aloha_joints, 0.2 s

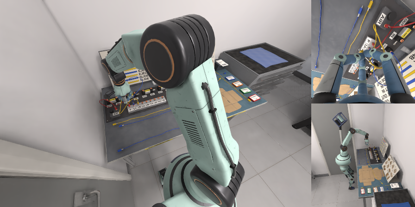R joints -25 27 92 -3 55 29, 486 219 200, 3 0 -100, 100 -5 3, 0, tips 0 -3 140, 10 3 143, -10 2 143. Torso joints 315. Base. Head -20 53. Camera 38 185 709, 56 -21 -80, -34 -94 0
[-0.429, 0.476, 1.614, -0.051, 0.954, 0.505, 0.00, 0.000, -0.003, 0.140, 0.010, 0.003, 0.143, -0.010, 0.002, 0.143, 0.315, 0.000, 0.000, 0.000, -0.350, 0.926]

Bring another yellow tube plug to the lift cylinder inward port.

[-0.395, 0.451, 1.665, -0.090, 0.793, 0.267, 0.20, 0.000, 0.014, 0.127, -0.022, -0.012, 0.115, 0.023, -0.013, 0.114, 0.315, 0.000, 0.000, 0.000, -0.350, 0.926]
